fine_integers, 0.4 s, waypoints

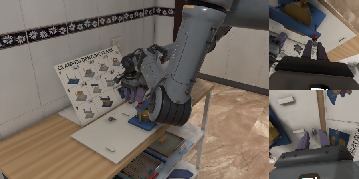R 539 -61 37, 1 0 -100, 100 0 1, 35. L 375 74 154, 31 11 -94, -36 93 -1, 21. Base. Camera -168 791 633, 56 -70 -44, -78 -62 -1
53898,-6134,3677,22235,22138,55,3523,37545,7439,15430,-5145,27612,802,2130,0,0,0

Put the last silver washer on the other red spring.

53944,-6199,2606,22285,22191,-107,3523,37592,7503,15037,-5153,27608,794,29,-9,14,1
